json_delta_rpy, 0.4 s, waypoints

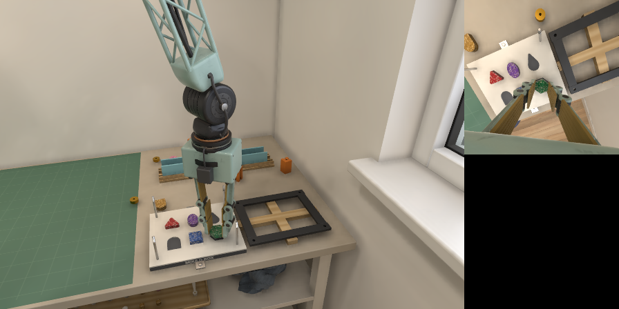R 694 -131 851, -1 0 -100, 41 -91 0, 35. Base. Camera 263 -578 1404, 65 58 -48, 66 -75 -3

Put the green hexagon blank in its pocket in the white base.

{"arm": {"position": {"x": 0.3, "y": 0.0, "z": -3.6}, "rotation": {"roll": 0.1, "pitch": 0.0, "yaw": 0.6}, "grip": 0.00}, "base": {"forward": 0.1, "left": 0.1, "turn_left": 0.0}}
